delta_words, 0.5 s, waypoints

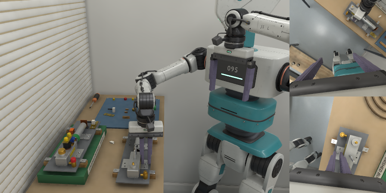R 2 628 882, 0 100 0, -100 0 -3, 15. L 303 340 891, 0 100 0, -65 0 76, 128. Base. Camera 664, 0 37 93, 100 0 0

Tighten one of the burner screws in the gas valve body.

R down 13 tipaway 0 close 15 L down 1 B500500500
